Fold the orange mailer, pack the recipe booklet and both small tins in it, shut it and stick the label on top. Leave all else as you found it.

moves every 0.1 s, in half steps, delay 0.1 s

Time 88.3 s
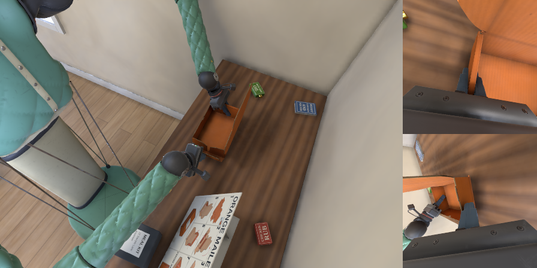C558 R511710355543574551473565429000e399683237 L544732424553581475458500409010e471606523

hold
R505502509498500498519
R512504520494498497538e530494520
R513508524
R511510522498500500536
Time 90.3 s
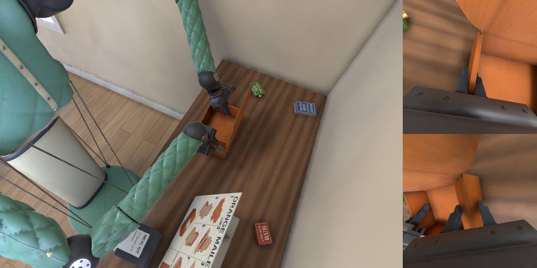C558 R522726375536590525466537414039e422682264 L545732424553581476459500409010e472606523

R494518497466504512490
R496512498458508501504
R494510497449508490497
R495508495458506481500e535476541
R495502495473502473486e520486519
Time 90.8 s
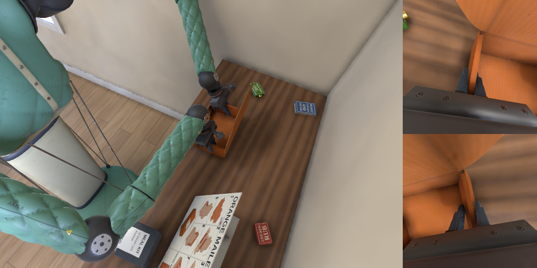C558 R521729374533593486459500409028e435674275 L545732424553581476458500409010e471606523

R493502493482500468500
R495504495486500468490
R495506495493500477500
R494510497499498490500
R494514497500498498495
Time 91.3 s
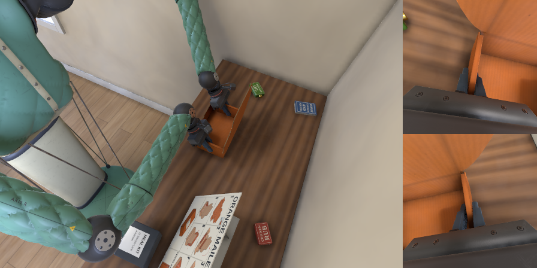C558 R520728372555579474458499409013e435673274 L545732424553581475457500410010e471606524

R494518497498500500495
R496526500e502502514
R496532502
R498532502
R498536500
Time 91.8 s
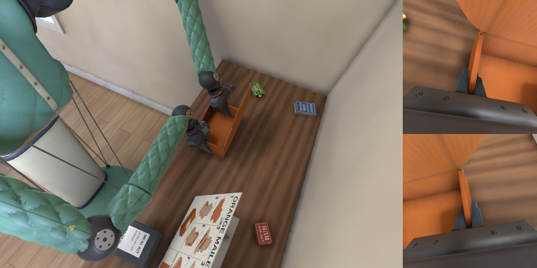C558 R520731372556578473457499410010e435673274 L545732424553581475457500410010e472606523

R500542500
R500548500500496498500
R502546498
R502540498
R504522497
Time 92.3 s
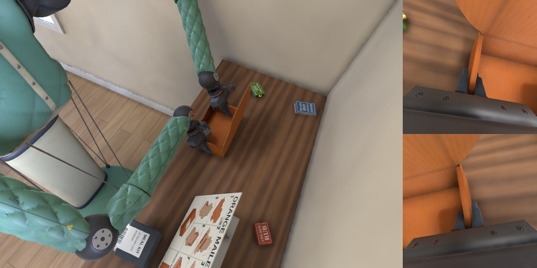C558 R519733373552582475457499410010e434675275 L545732424553581475457500410010e472606523

R504506497e504494497
R504502497
hold
hold
R502504498497498490524 L500506496497498494525
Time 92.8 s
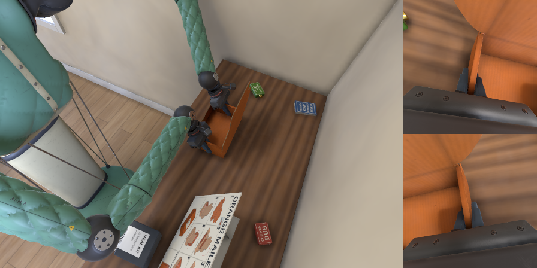C558 R519733373552582475458499409010e434674274 L545732424553581475458500409010e471606523

R502504498
hold
hold
R500498496 L500498498
R500456496 L500454498
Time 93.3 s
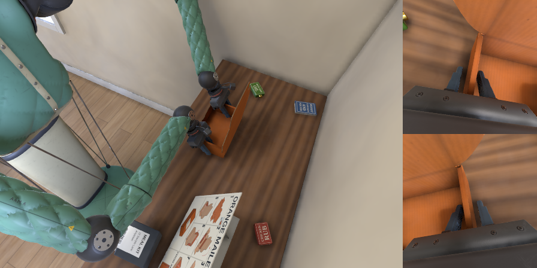C558 R520732373554581476458500409034e434674274 L545732424554580474457500409035e471606524

R497410496e524472489 L502404502
R479388489498500498500e523464477 L503386525500498498500
R456396479502500502505e510474469 L501400555502496502500
R426434465505500511500e485494456 L506440585501494506500
R403468452506500517508e464512445 L513478610503494510500
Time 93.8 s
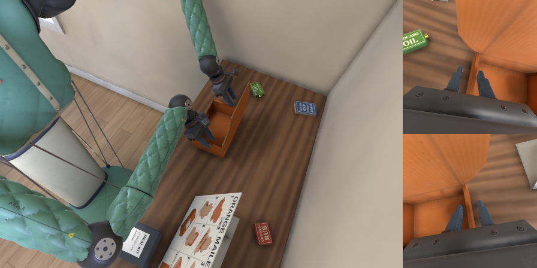C558 R516712370554580475459500409034e437668267 L546712430554580476459500409035e465590530

R394488447508500519500e453520440 L530498618505494513500
R394494447510500519500e447522441 L550502607504492515511
R394494447508500519500e442520443 L578502572504490517500
R392492447508500519506e442518445 L601504534506490517520
R388494446508502521500e438518444 L613504500506492515500
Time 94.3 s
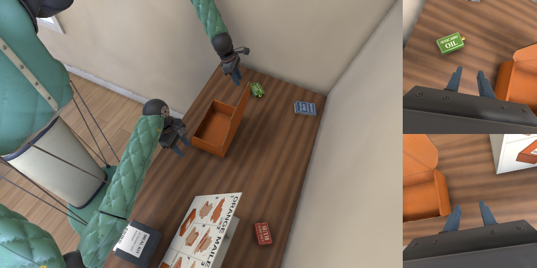C558 R489706357541590482459500409042e423672249 L558709457545587482466498406045e461579532

R390492446510502521500e436516446 L614504475505492513509
R390490446510500519500e432512445 L613500465505492511500
R393492449508500519500e434510450 L613502461505492511510e575602432
R433496468 L613500461505494511500e580596421
R475500489502500504503 L617500462505494511509e586594408
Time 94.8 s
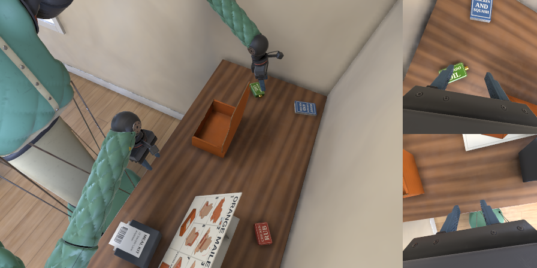C558 R460704343524596489459500409048e405676233 L589711453535593488473498404074e475602522

L615504466505492511500e585588397
R498500502500500502500 L617504464505492511509e591580382
L613504463507492511500
L611500463507492511509
L601500464505494511500
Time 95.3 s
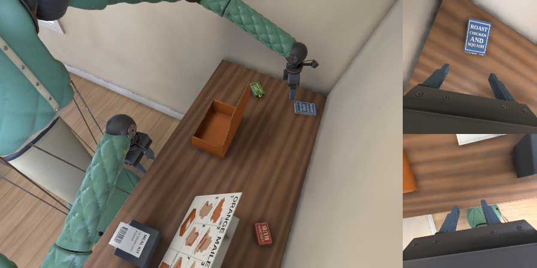C558 R458704342522597490459500409051e403676231 L622713444524597493479498402092e496621496

L590504469505494509500
L567520476505496505500
L530544487504498500500
L504544498
L496518502
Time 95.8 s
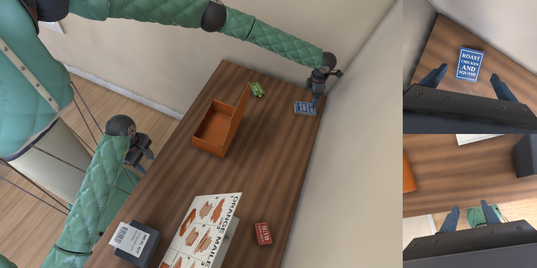C558 R458704341522597490459500409051e403677232 L644719437517598496483499401101e513630464

L496500502
hold
R498498498
hold
R498498498
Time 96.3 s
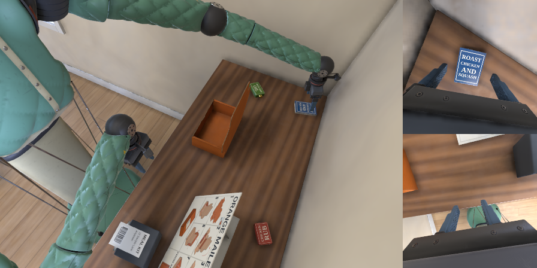C558 R457704342522597490459500409051e403677232 L644722437518598497483500401101e513631462

R498498498
hold
hold
L494494499
hold
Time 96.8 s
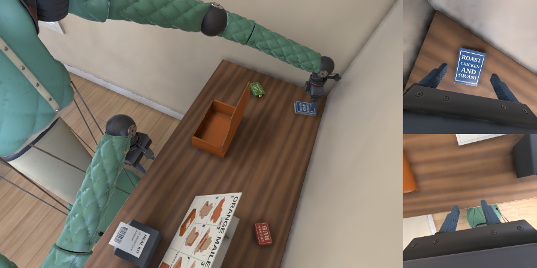C558 R458704341522597490459500409051e403677232 L644722437518598497484500401101e513631462

L494500499
L494526499
L492552497
L492558497
L494544499
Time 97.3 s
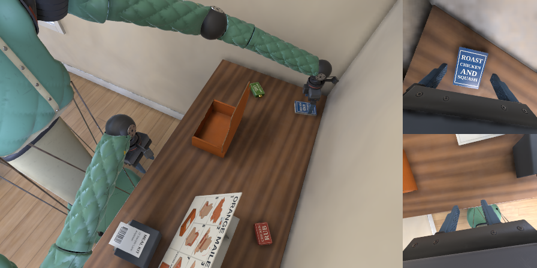C558 R458704341522597490459500409051e403677231 L643729437517598497483500401101e513634458

L492520499
L492500499
hold
L494492499500500500470
hold
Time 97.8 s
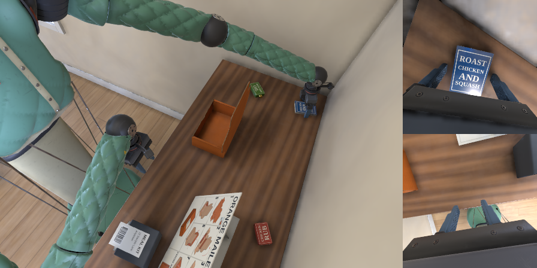C558 R458704341522597490459500409051e403677232 L643736437517598497484500401101e514637453

hold
hold
hold
hold
L484454502500500500494e505482513
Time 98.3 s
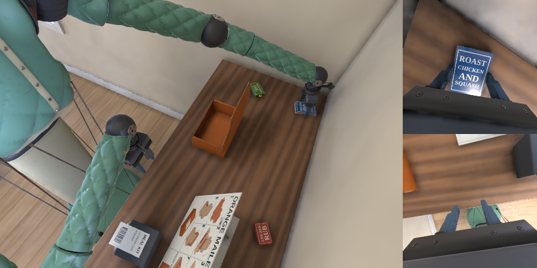C558 R458704341522597490459500409051e403677232 L643736437517598497483500401075e514637452

L471414507e492464566
L443418521500502500500
L410452525498504500500
L391472531498506500500
L387476531498506502500
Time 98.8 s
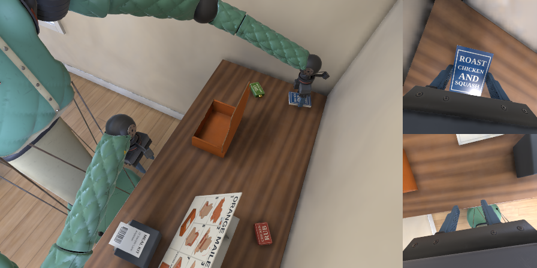C558 R457704342522597490459500409051e403677232 L629722441518598497482501402075e505629479

L387478531500506502500e447464588
L387478531500508500500e450452583
L385478532
L381478534500506502500
L381476534500508502500
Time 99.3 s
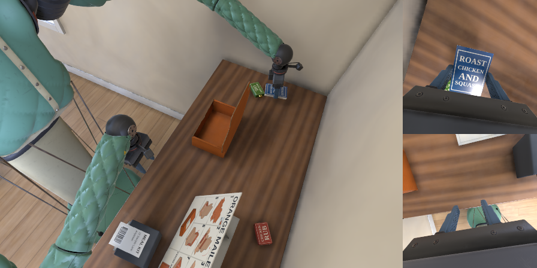C558 R458704341522597490459500409051e402676231 L599717450518598496476501403075e488616508

L381476534500508502500
L383478532498506502500
L382478530498506502500
L383478514500506502500
L384480494500508500500
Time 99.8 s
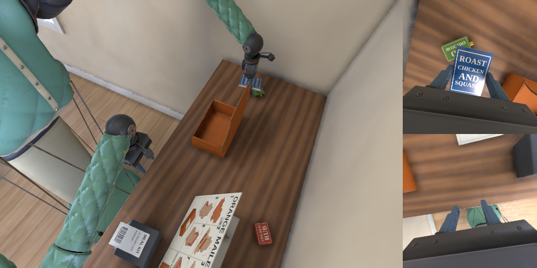C558 R458704341522597490459500409051e402676231 L567712458517598495470500405075e471595526

L391482465500508500500
L407486432500508502500
L426492408500508502500
L444496395500506500500
L455496388500506500500
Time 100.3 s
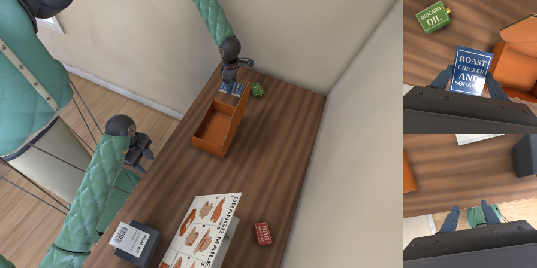C558 R458704341522597490459500409051e402676231 L543709442516598494463500407075e466587530

L457496386500506500500
L459504390500506500500
L462518399500506500500e543572459
L471540426
L485564460498502500500
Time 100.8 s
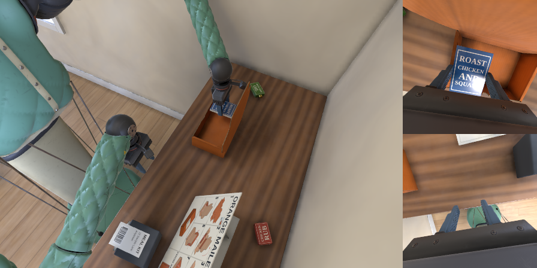C558 R458704341522597490459500409051e403676231 L533713414516598493458500409075e474603522

R498498500 L492578487
L496578498
L498566502
L496546500
L496522500
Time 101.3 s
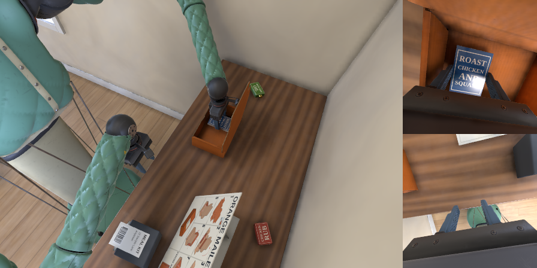C558 R458704341522597490459500409051e403677232 L532733411516598492458499409075e478616516

hold
L498498500
hold
L498496500500500500510
hold
hold
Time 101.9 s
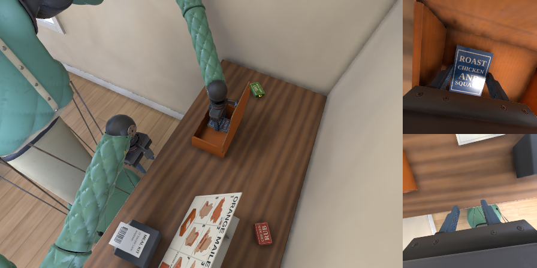C558 R458704341522597490459500409051e403677231 L532735411516598492458499409075e478618515

hold
hold
hold
hold
L496466500
L498416500
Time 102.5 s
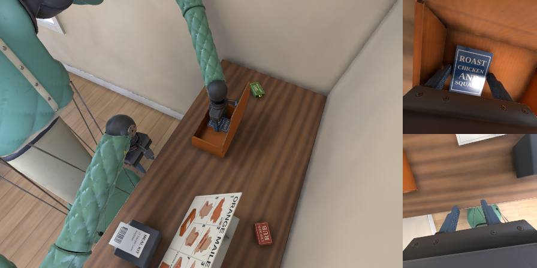C558 R458704341522597490459500409051e403676231 L532735411516598492458499409085e478618515

L501386508502502498500
L503386523502506500500
L514416552500516500500
L526460586500526500500
L537486609500534500500
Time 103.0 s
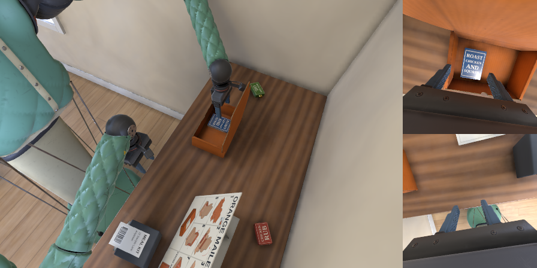C558 R458704341522597490459500409051e403676231 L534711416516598492453500412085e474602523

L541494614500536500500
L550498607500536500500
L561498598500536500497
L574498586500536500500
L584500573500536498500
